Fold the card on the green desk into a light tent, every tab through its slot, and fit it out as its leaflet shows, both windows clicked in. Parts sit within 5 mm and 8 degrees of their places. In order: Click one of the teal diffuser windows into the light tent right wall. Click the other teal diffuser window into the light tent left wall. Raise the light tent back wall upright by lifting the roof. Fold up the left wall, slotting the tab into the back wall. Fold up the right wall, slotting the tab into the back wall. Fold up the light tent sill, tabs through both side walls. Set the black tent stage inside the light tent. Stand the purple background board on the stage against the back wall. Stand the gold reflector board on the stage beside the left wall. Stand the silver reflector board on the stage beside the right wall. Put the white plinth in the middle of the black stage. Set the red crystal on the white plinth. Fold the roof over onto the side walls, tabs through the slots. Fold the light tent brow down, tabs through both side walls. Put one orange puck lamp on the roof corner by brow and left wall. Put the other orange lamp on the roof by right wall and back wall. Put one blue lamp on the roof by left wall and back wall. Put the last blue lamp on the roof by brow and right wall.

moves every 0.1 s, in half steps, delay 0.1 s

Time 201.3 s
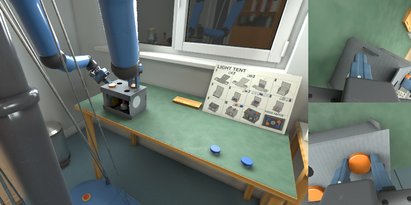C528 R472594470501600500584499446041e475541390 L435610503569571486569429485000e388546435

hold
hold
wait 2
R503478499500500500508
R512460492
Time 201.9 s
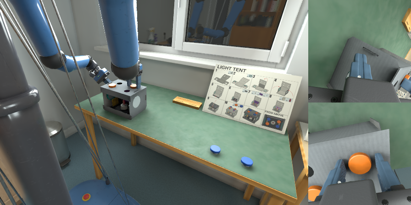C528 R472593470501600500584499446056e475541390 L435610503569571486569429485000e388546435

R541466472499498502500
R569486451498498504500
R585500441498498506500
R588506438496498505500
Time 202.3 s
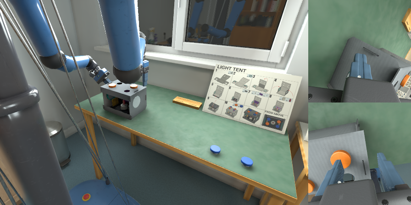C528 R485588461498600500585501447064e480544383 L435610503569571486569429485000e388546435

R586512437
R583518438499498502500
R582522437
R582524437
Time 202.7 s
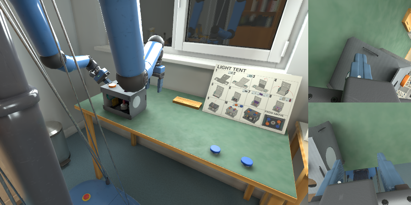C528 R502591449496600499585503448064e482546375 L435610503569571486569429485000e388546435

R580528437498502499500
R579530434
R577532433
R575532432
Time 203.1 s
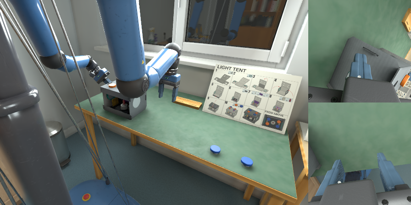C528 R519597435496600498585503447064e484547367 L435610503569571486569429485000e388546435

R574534430
R570536428501502498500
R569534427502502496500
R569534425
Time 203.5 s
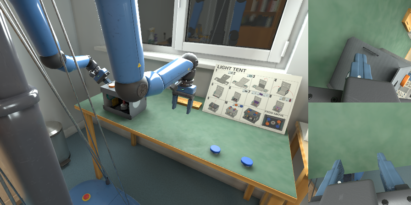C528 R535604419496600499585503447064e483548362 L435610503569571486569429485000e388546435

R568534423
R566534422500500496500
R567532422
R563530420
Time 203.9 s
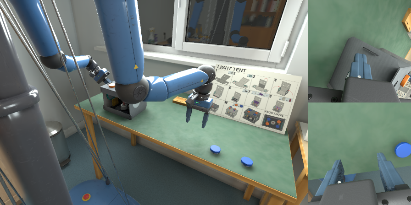C528 R550612402497600500585502447064e484548360 L435610503569571486569429485000e388546435

R562526418500500496500
R558524421
R547516437500500496500
R532510455
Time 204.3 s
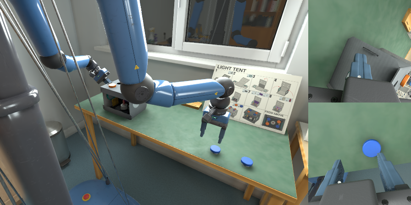C528 R564618384499600501585501447064e489548359 L435610503569571486569429485000e388546435

R517506477
hold
hold
hold
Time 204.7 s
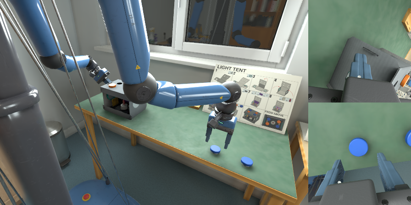C528 R566618381500600500585500447064e490547359 L435610503569571486569429485000e388546435

R504512506
R509524510
R510528511
R507528509
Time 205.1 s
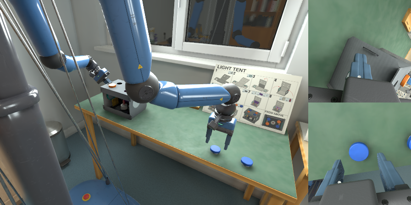C528 R567622382500600500585500447064e492547359 L435610503569571486569429485000e388546435

R504526506
R501524503
R499522502
R500518500
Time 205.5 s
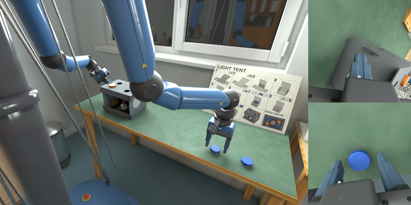C528 R568628383500600500585500447064e495547360 L435610503569571486569429485000e388546435

R500510500
hold
R500500500
R500500500500500500460
R500500500500500500460
R500498500500500500460
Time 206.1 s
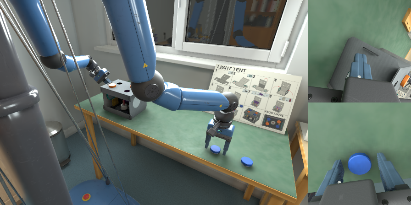C528 R568630383500600500585500447064e495546361 L435610503569571486569429485000e388546435

hold
hold
R500500500500500500460
R500500500500500500460
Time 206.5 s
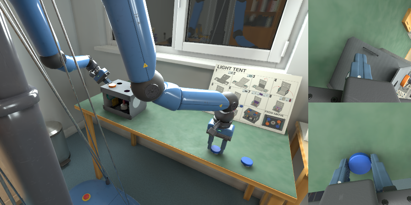C528 R568630383500600500585500447041e495546361 L435610503569571486569429485000e388546435

hold
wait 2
R499478502
R496458509
R482452536499498502500
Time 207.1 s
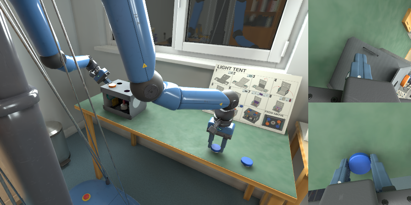C528 R568626384500600500585500447040e495547360 L435610503569571486569429485000e388546435

R465454566500496504500
R457458584
R455464589500498504500
R451466588500496504500
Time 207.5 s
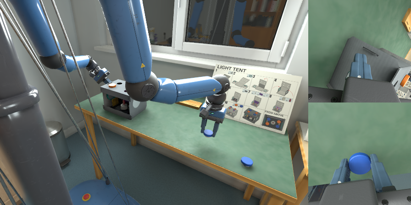C528 R560617399499600500586501448040e491547362 L435610503569571486569429485000e388546435

R449466587
R446466584501498503500
R445464583501498503500
R443464582501498503500
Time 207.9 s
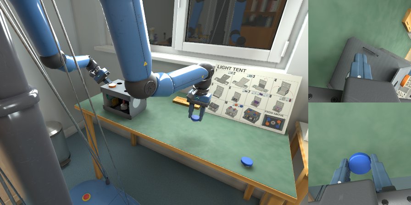C528 R549609417497600499587502450040e490547365 L435610503569571486569429485000e388546435

R439466580499498502500
R437468580
R436468577500498500500
R433468574
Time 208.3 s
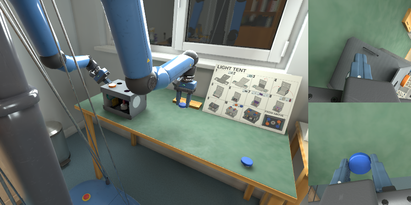C528 R533601437497600498587502452040e489546372 L435610503569571486569429485000e388546435

R430468572500500500500
R426470570
R424472570500500500500
R421474566
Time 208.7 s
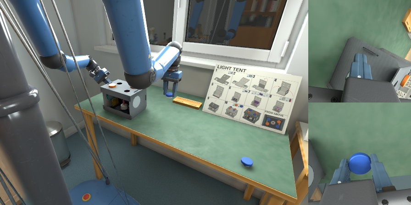C528 R519595451498600498587501452040e488545378 L435610503569571486569429485000e388546435

R420476563501502498500
R417478560
R414478557
R412480553502502501500
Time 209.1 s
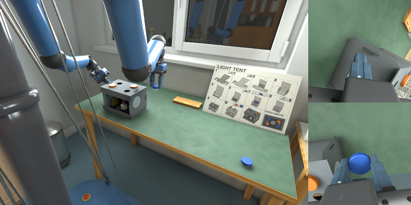C528 R499590466499600498587500451040e484541390 L435610503569571486569429485000e388546435

R411484551
R408486547503502499500
R406488546503502499500
R404492541
